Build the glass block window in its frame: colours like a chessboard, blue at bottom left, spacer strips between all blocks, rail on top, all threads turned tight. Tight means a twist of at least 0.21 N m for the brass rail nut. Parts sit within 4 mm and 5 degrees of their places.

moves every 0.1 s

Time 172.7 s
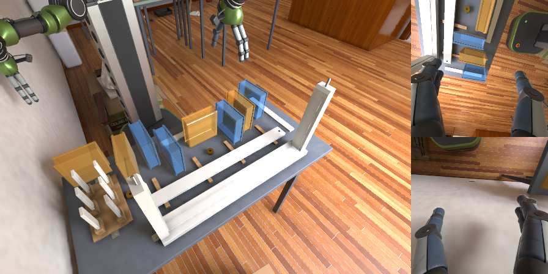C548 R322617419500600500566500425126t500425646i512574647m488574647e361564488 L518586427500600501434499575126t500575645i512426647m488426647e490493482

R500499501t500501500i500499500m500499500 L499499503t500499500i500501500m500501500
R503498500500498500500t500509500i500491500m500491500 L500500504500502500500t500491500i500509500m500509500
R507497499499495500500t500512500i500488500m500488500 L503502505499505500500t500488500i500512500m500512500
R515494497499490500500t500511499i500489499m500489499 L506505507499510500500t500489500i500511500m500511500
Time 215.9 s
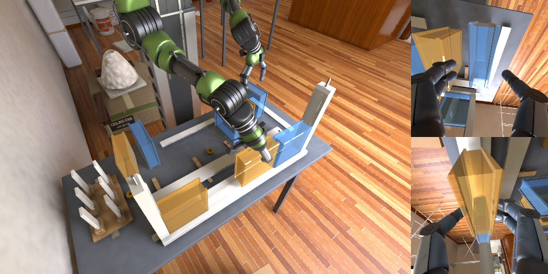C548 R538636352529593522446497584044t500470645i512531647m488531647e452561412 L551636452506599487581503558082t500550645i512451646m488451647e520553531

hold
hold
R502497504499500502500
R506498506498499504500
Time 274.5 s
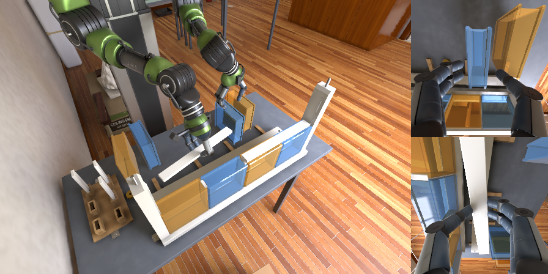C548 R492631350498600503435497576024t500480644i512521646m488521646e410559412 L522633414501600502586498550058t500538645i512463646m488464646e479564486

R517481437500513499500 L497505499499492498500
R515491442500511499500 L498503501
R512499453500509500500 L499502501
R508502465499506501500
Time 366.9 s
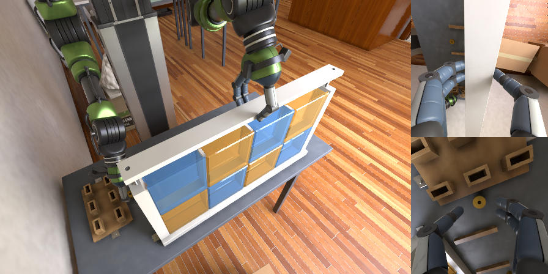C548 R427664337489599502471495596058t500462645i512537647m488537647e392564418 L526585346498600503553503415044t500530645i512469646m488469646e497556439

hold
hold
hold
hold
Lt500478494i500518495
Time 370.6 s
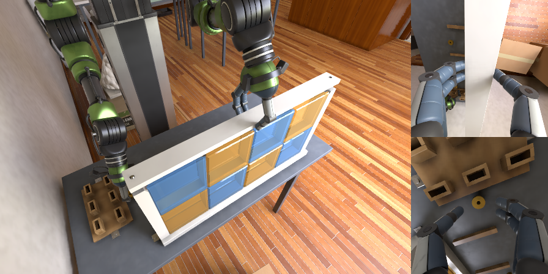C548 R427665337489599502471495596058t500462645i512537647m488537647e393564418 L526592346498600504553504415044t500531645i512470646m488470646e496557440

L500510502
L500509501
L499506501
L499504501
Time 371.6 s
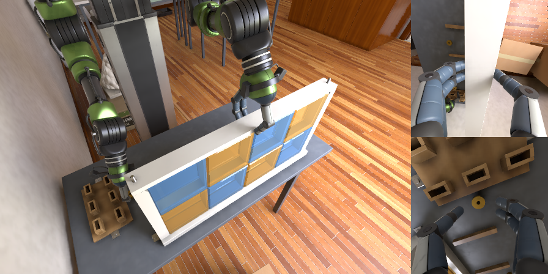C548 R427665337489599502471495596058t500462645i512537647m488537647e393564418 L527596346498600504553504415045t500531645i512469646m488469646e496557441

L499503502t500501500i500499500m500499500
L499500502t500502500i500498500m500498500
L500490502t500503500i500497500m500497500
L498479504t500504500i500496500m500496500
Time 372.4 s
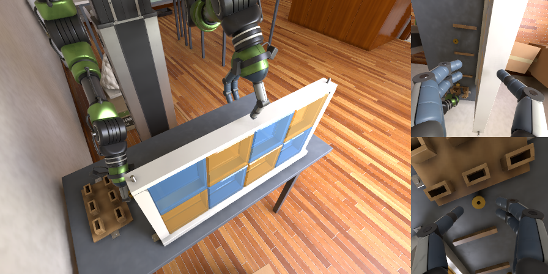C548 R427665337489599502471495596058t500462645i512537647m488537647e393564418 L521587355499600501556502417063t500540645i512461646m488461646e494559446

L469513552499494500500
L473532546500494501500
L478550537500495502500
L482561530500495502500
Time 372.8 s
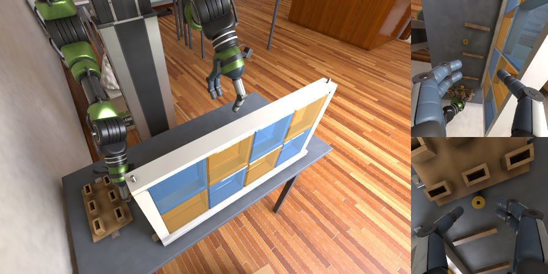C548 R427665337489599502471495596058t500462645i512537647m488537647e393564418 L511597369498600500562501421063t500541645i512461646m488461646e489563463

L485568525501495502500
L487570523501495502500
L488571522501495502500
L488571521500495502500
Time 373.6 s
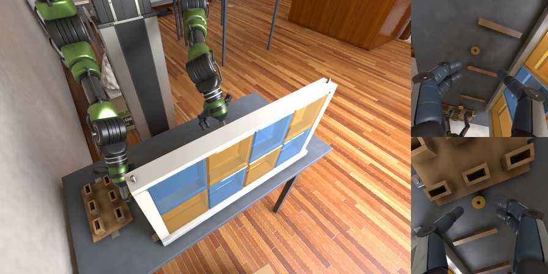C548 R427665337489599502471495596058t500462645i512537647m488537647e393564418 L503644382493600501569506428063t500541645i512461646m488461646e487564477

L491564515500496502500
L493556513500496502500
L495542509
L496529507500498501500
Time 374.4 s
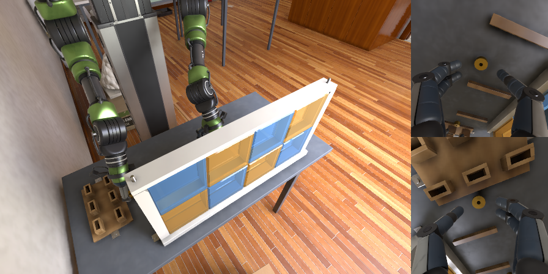C548 R427665337489599502471495596058t500462645i512537647m488537647e393564418 L501665386491600501572507432063t500541645i512460646m488461646e487564471

hold
hold
R500509500t500508500i500491500m500491500 L500510500t500492500i500508500m500508500
R499519499t500512500i500488500m500488500 L500519500500499499500t500488500i500512500m500512500
R499525499500499500500t500512500i500487500m500488500 L500526499t500488500i500512500m500512500
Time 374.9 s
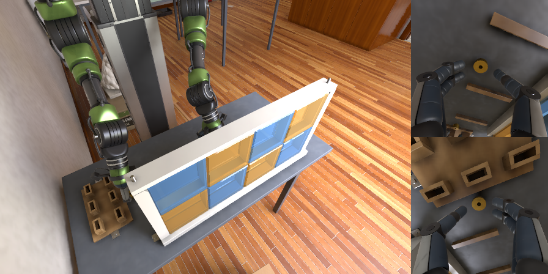C548 R427669337489599502471495596041t500471646i512528647m488529647e394564416 L501669386491600501573507432047t500532645i512469646m488469646e487564469

R499524499t500512500i500487500m500487500 L500525499t500489500i500512500m500512500
R500517500t500507500i500495500m500494500 L500519500t500489500i500512500m500512500
R500510501t500508498i500493498m500493498 Lt500489500i500512500m500512500
R500504501t500503500i500495500m500496500 L500504501t500497499i500503499m500502499
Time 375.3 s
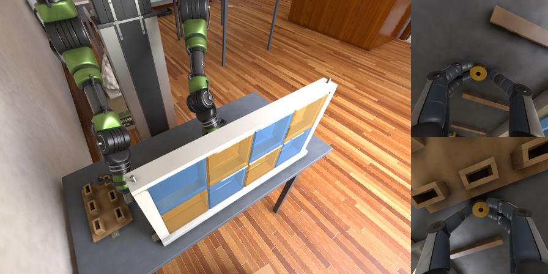C548 R427674337489599502470495595023t500480645i512520647m488520646e396564412 L501675385492600501573507432023t500520645i512481647m488481647e488563464

Rt500507498i500493498m500493498 Lt500489496i500508497m500508497
Rt500518493i500485495m500486495 Lt500479490i500516493m500516493
Rt500528486i500478490m500479491 Lt500474487i500521492m500521492
Rt500526487i500479491 Li500521492
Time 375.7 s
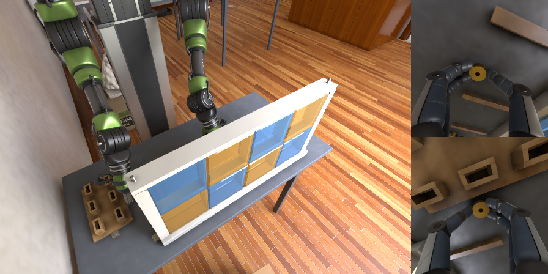C548 R427675337489599502470495595019t500482644i512518647m488518646e396564411 L501675385492600501573507432019t500518643i512481646m488482646e488563463

Rt500525488 Li500522491m500521492
R500494501i500478491m500479492 L500495501t500482493i500518493m500516494
R500485501 L501487502499499500500t500485494i500516494m500514495
R502470498499501500500 L507474502499494500500
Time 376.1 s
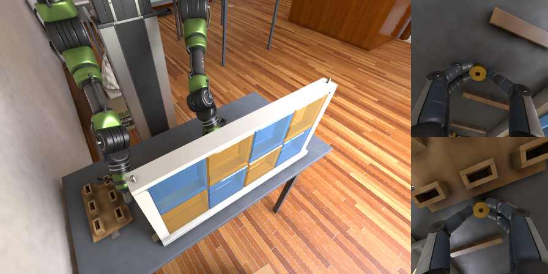C548 R427672336489599502471495595019t500482644i512518647m488518646e396564413 L501673385492600501574507433020t500518643i512481646m488482646e488563464

R505454494 L516461502500488500500t500484494
R508441490 L526451503500482500500t500482493i500517494m500515495
R511433486500501501500 L535446504500478500500t500480492i500519493m500517494
R512430483500502501500 L541444504500476500500t500477489i500521491m500519492
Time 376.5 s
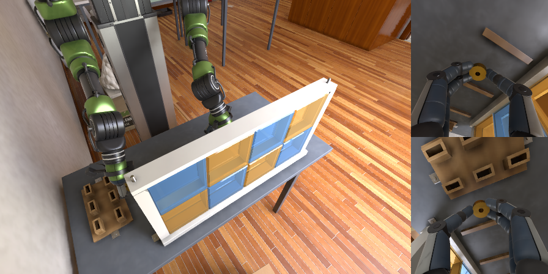C548 R430654333488599501472496596019t500482644i512518647m488518646e392564418 L510658386492600499585507449020t500518644i512481646m488482646e487564472

R513429482 L544444505501476500500t500476489i500522491m500520492
R514429481 L545444504501476500500
R514428481500501500500 L546444505501476500500
R514428481 L546444505501476499500
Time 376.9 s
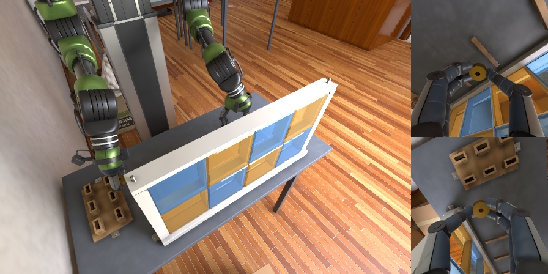C548 R435631327488599501473496596019t500482644i512518647m488518646e393564417 L524639388492600497596507474019t500518643i512481646m488482646e487564475

R514428481500501499500 L546444505500476499500
R515429481 L547444506500476499500
R516429480 L547445506500476500500
R518430479 L547445505501476500500
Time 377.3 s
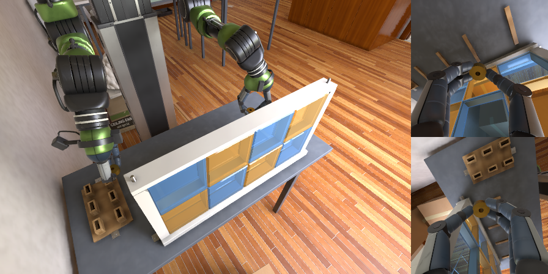C548 R440607320489599501474496596019t500482644i512518647m488518646e397564411 L540621390493600495600507500019t500518643i512481646m488483646e489564472

R520431478 L546445505501476500500
R525435477 L546444505500476500500
R532439475 L546444505500476500500
R536447474 L547445505500476499500
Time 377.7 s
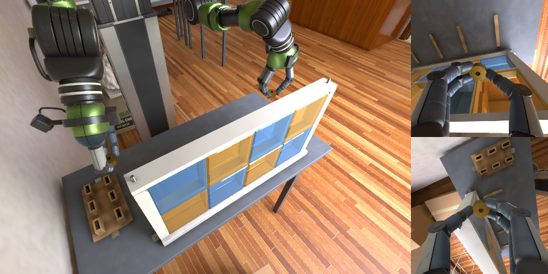C548 R449587312489599501474496596019t500482644i512518647m488518646e405561398 L555604391494600493596507527019t500518643i512481646m488483646e494563464

R537457474 L548445504500476499500
R533470477500499500500 L550448502500476500500
R527484482 L552451499500476500500
R518494488 L554456495500476500500
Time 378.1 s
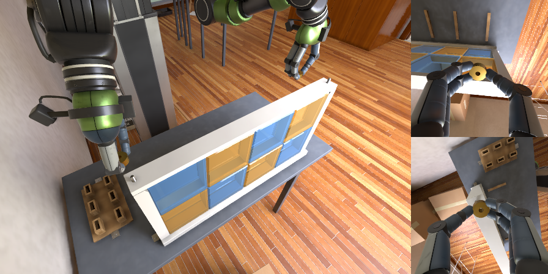C548 R460578305489599502473495596019t500482644i512518647m488518646e415557387 L572587392497600491585507552019t500518643i512481646m488483646e505559453

R509500494 L554462491500475500500
R503501499500500500500 L550471490500477500500
L543481491500479500500
L532490493500483499500
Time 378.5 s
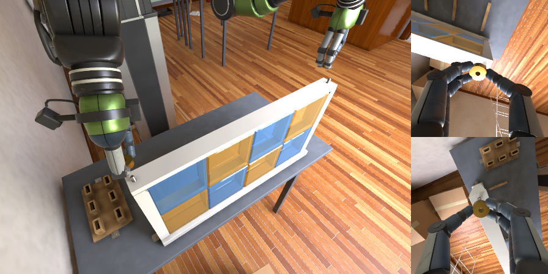C548 R462578304488599502473495596019t500482644i512518647m488518646e416556385 L588579389498600491569508572019t500518643i512481646m488483646e519552441

L522495496500487499500
L512499498500492499500
Li500523490
L501501500
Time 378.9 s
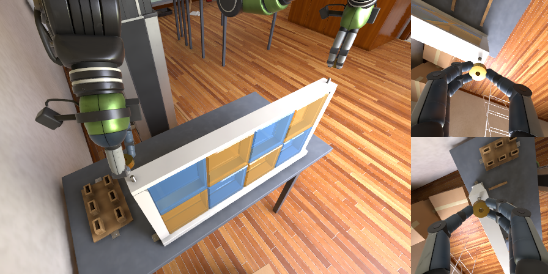C548 R462578304488599502473495596019t500482644i512518647m488518646e416556385 L592578388500600491562507578019t500518643i512481646m488483646e524548438

hold
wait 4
L498499501
Rt500524489m500479491 L497499501
hold
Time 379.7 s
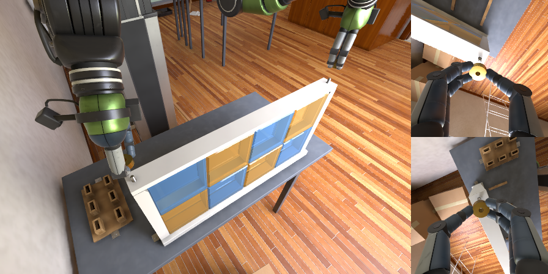C548 R461578304488599502473495596019t500482644i512518647m488518646e416556385 L592579388500600491562507578019t500518643i512481646m488483646e523548438

hold
hold
R498504500 L499504500501499501500
R497510499500500501500 L499509500
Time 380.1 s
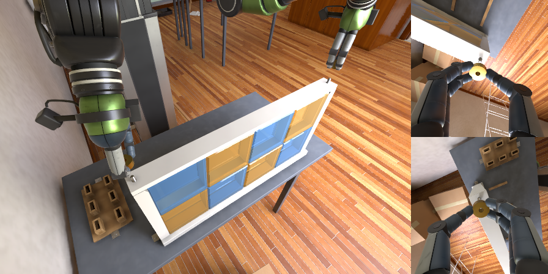C548 R461579304488599502473495596019t500482644i512518647m488518646e416556385 L592580388500600491562507578019t500518643i512481646m488483646e523548438

R497516499 L499515500501500501500
R498519500 L499518500
R498518501 L499517501
R498515501 L499514501t500477490m500520491
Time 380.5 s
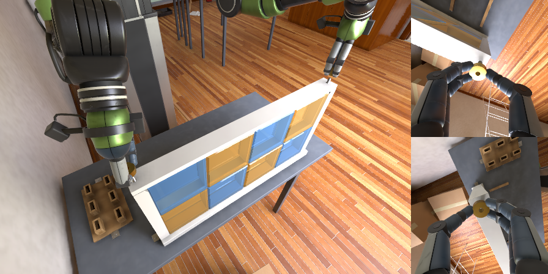C548 R461585303488599502473495596019t500482644i512518647m488518646e415556386 L592585388499600492562507578019t500518643i512481646m488483646e523549438

R499511501 L499511502
R499508501 L499509501
R499506501 L499506501
R499505501 L499504501
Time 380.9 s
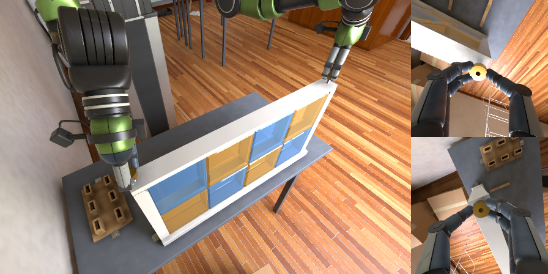C548 R461587304488599502473495596019t500482644i512518647m488518646e415557387 L592588388499600492562507578019t500518644i512481646m488483645e522549439

L499503501
R499504501
Ri500477490m500479491
R499504501
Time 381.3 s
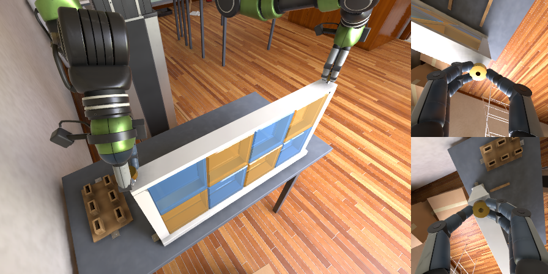C548 R461587303488599501473495596019t500482644i512518646m488518646e415557387 L592589388499600492562507578019t500518644i512481646m488483645e522549439

hold
hold
R501503501500500501500
R502502501
R501502503499500502500
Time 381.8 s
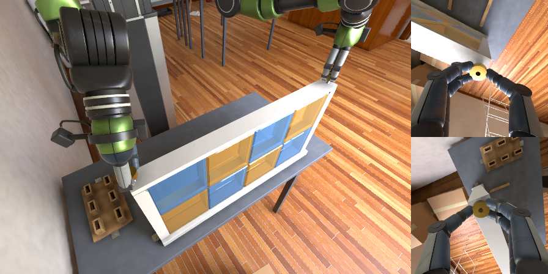C548 R461587303487599501473495596019t500482644i512518646m488518646e415557387 L592589388499600492562507578019t500518644i512481646m488483645e522549439

R499502504
R497500503
R495498501
R496498500
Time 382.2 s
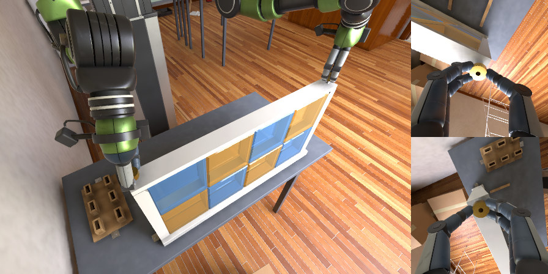C548 R461588304486599501473496596019t500482644i512518646m488518646e415557388 L592589388499600492562507578019t500518644i512481646m488483645e522549439

R496499498
R498499498 L498499501
R499499498
R501499499
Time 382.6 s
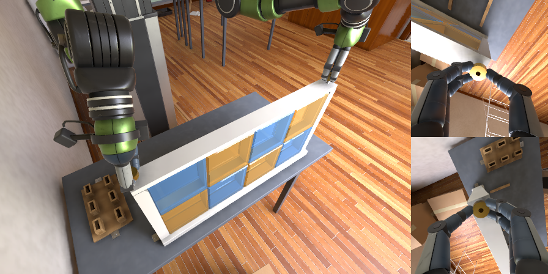C548 R461588304486599501473495596019t500482644i512518646m488518646e415557387 L592589388499600492562507578019t500518644i512481646m488483645e522549439

R501499500
R499500501t500525488i500476489m500478491
R497500501
hold
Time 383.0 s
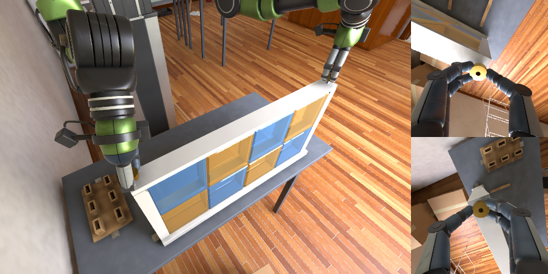C548 R461588304486599501473495596019t500482644i512518646m488518646e415557387 L592589388499600492562507578019t500518644i512481646m488483645e522549439

R498500501
R498500501
hold
hold
R498503501t500521491i500479491m500481493 L499501501t500481492i500521491m500516494
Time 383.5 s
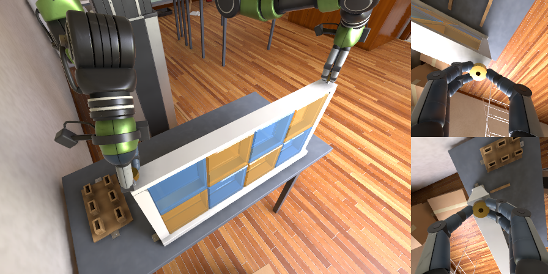C548 R461589304486599501473496596019t500482644i512518646m488518646e415557388 L592589388499600492562507578019t500518644i512481646m488483645e522549439

R498505501t500519493i500481492m500483494 L499504501t500483494i500518492m500514495
R498505500t500517494i500483493m500484495 L499505501t500485495i500517493m500512496
R498504500500501500500t500516494i500484493m500486495 L498504501500501500500t500486496i500515494m500511496
R498502500500508500500t500515495i500485494 L498502501500506500500t500487496
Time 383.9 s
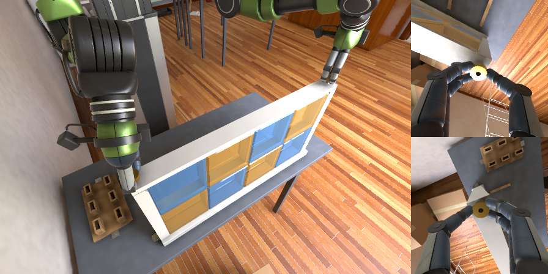C548 R461590304486599501474495596020t500481645i512518646m488518646e415557388 L592590388499600492562507578020t500519644i512481646m488483645e522549439

R497501500500516500500t500514495m500487495 L498501501500514500500t500488496i500514495m500510497
R497501500500528500500i500486495m500487496 L498501501500524500500m500509497
R497501499500539500500t500514495m500488496 L498501501500533500500t500489496i500513495
R497501500500546500500i500487495 L498501501500538500500
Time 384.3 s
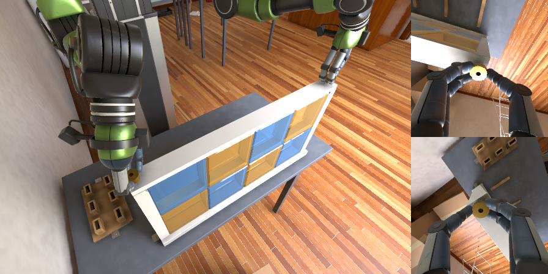C548 R461590304487599505499495600020t500481645i512518646m488518646e417556386 L592591388497600492577507563020t500519644i512481646m488483646e521551441

R497501500500546500500t500513496 L498501501500539500500
R497501500500534500500 L498501501500529500500
Lm500508497
R498501500500508501500 Lt500489497i500512496
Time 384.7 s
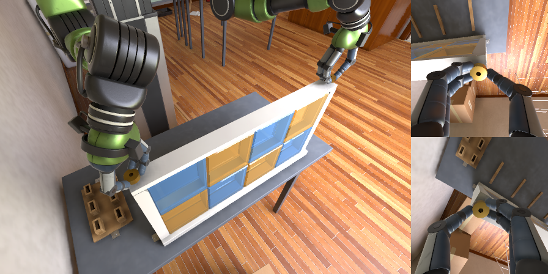C548 R461590304490599509538495592020t500481645i512518646m488518646e421553382 L593591387495600494594507533020t500519644i512482646m488483646e518553444

hold
hold
hold
R498503500t500506498i500493498m500494498 L498503501t500494498i500506498m500504499
Rt500499500i500499500m500499500 Lt500500499i500501500m500501500
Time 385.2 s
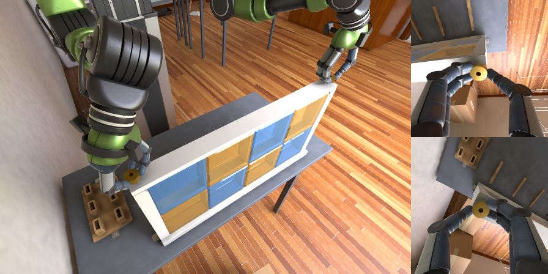C548 R461590304490599509541496591021t500481645i512519646m488519646e421553381 L593591387495600493595507531021t500520645i512481646m488483646e518553445

Rt500498500i500501500m500501500 Lt500502500i500499500m500498500
R499501501500500499500t500498500i500502500m500502500 L496501502t500501500i500499500m500499500
R503499502498500495500 L490498507
R508498504497500490500 L484495511499500500500
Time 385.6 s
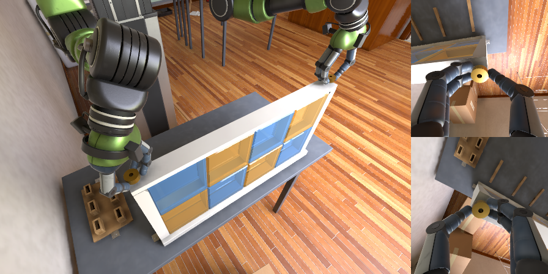C548 R462591304492599509541495591026t500478645i512521647m488521646e421553382 L591591388494600494595507532026t500524645i512480646m488481646e518554445

R512498506496500486500 L486496504
R511498508496500485500 L492496492t500496499
R502499509496500489500m500499500 L499498481t500495499
R491500511t500504499 L505498477t500492499
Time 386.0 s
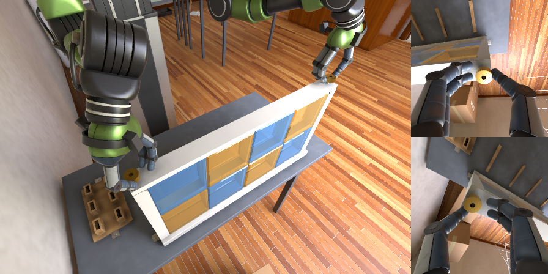C548 R465590306507600504540494592032t500472646i512521647m488521646e417555385 L590590387495600493594507532031t500529646i512480646m488481646e516554446

R482501512t500507499 L516499483t500489498
R475501511t500509498 L523499496t500487497
R474501500t500512497 L519497511t500490497
R478499487501501500500t500513497 L509497522t500499500m500499500
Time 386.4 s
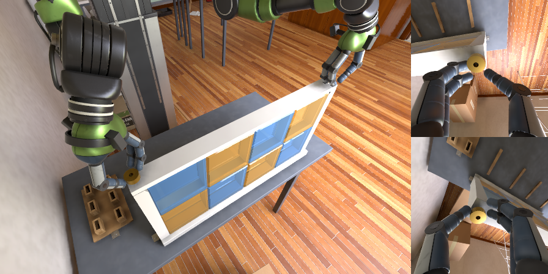C548 R457591306508600504540493592025t500479645i512521647m488521646e413558389 L595590384494600493595508531022t500516643i512473647m488481646e521551442

R493498480 L501498527t500504501i500507499
R507499480t500499500m500498499 L495499526i500511497
R518499483t500496501m500491498 L484500516i500513497
R523499488m500485497 L476501504m500512497
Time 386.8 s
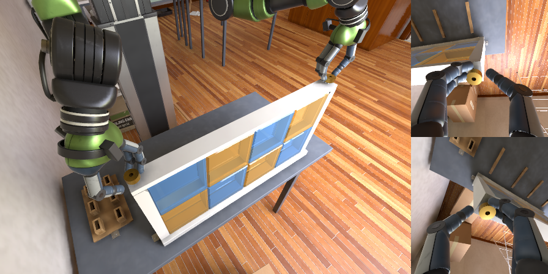C548 R459591302507600506540492591031t500480644i512527648m488530648e415556384 L592590392494600492595508531026t500520644i512482645m488473647e518554447

R523499502t500497501m500483496 L480500490t500501500i500501500m500513497
R519500514i500491498m500487496 L489500481i500498501
R506500521i500490497m500498499 L499499476t500501500i500496501m500500501
R492500521i500495499m500504502 L505499475t500499500m500497501
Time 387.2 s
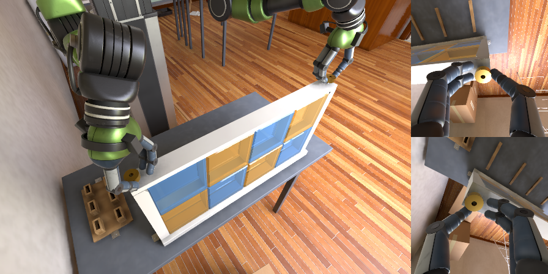C548 R465590305508600504540493591025t500476646i512520646m488516644e417555385 L590591387495600493594507532030t500528646i512481646m488482646e517554446

R481499516i500499500 L514499484t500494499
R474501513i500502501m500504501 L522498498t500492499
R473501501t500508498 L519497513
R478500487t500510498m500501500 L509497523t500499500m500499500
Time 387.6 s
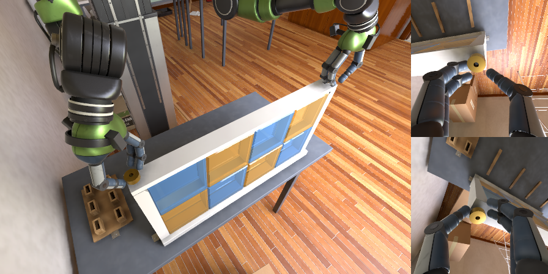C548 R457591306508600504540493591028t500476645i512521646m488521646e413558389 L595590385494600493595508531028t500520645i512472648m488480646e521551442

R493498479 L501499527t500501500
R507499480t500501500 L495500525t500502500i500510498
R518499483t500498501m500492499 L485501516i500511497
R523499487m500487498 L476501504m500510498
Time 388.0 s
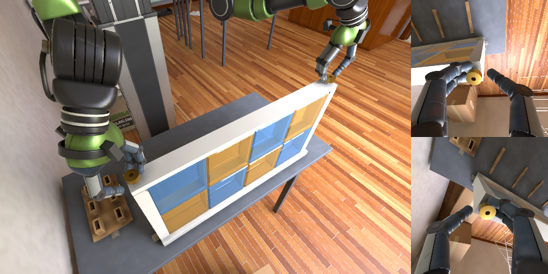C548 R459591301507600505540492591033t500479645i512527648m488530648e415556384 L592590392494600493595508531029t500522645i512480646m488472647e518554447

R521499498m500485497 L478500493i500501500m500512498
R518499508t500499500i500491498m500488497 L487499486i500498501
R512500515i500489498m500497500 L496499486m500501500
R508499515i500491498m500503501 L499498488t500499500m500498500
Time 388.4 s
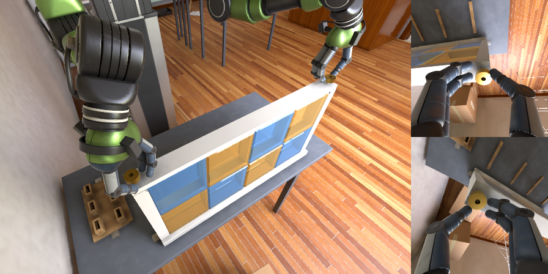C548 R466591304507600504540493591025t500477646i512521646m488518646e418555384 L589590389495600493594507532030t500527646i512479646m488481646e516555446

R503500511i500498500 L498499491t500496500
Ri500501500 Lt500494499i500499500
Ri500503501m500502500 Lt500492499
R498500501 Lt500490498
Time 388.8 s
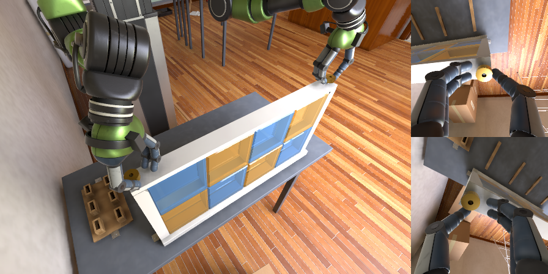C548 R466591305507600504540493591028t500476646i512521647m488521646e417555385 L590590387495600493594507532034t500529647i512479646m488479646e517554445

Ri500501500 Lt500489498
Lt500487497
Lt500486497
R496500501t500502499 L496500497t500485496
R494500502 L496500494t500484496
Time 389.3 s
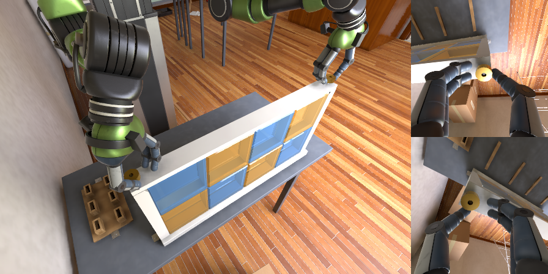C548 R466591306507600504540493591029t500476646i512521646m488522646e417555386 L590590387495600493595507532033t500528646i512478646m488479646e517554445

R490500504 L497499490t500484496
R486500507t500503499 L498499487t500483496
R481500509 L505499489
R475500512t500505499 L516499498t500484495
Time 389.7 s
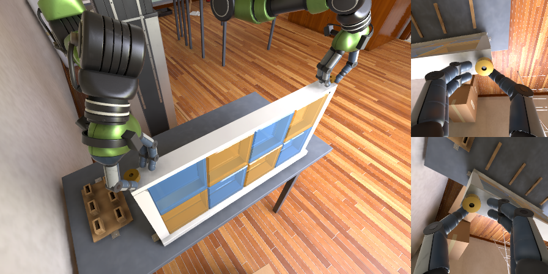C548 R464591306508600504540493592033t500472646i512521646m488522646e416557387 L592591383495600493595507531025t500521645i512478646m488479646e518553443

R473500507t500508499 L519498510
R475499493t500510498 L514497520t500495498
R487498482t500509498 L505498525t500507503
R502499478t500501500 L499500526t500511504i500506499
